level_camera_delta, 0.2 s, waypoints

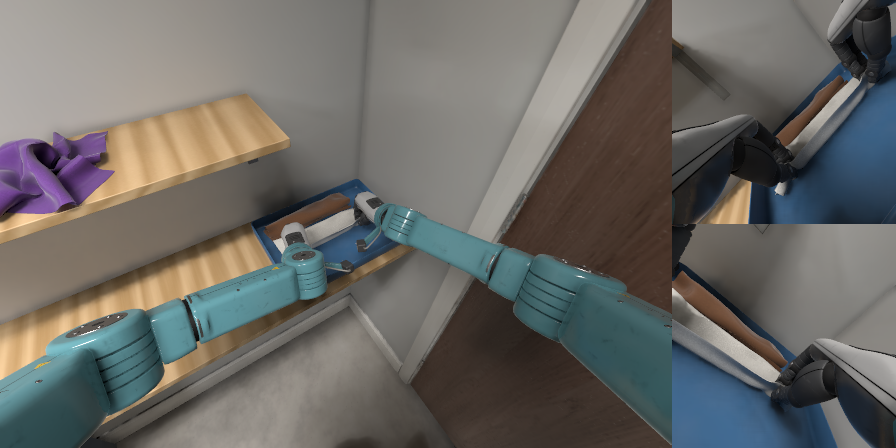R 63 587 553, -13 93 34, -32 -36 87, 0, tips 14 41 125, 19 53 126, 3 50 125. L -95 587 452, -13 93 34, 33 36 -87, 0, tips 15 -39 125, 22 -51 126, 7 -50 127. Base. Camera 612, 0 74 67, 100 0 0

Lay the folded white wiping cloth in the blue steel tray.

R503500498510500503500t504530486i499481491m502492496 L500501498510500504500t503471487i497519491m498513493 B500500500
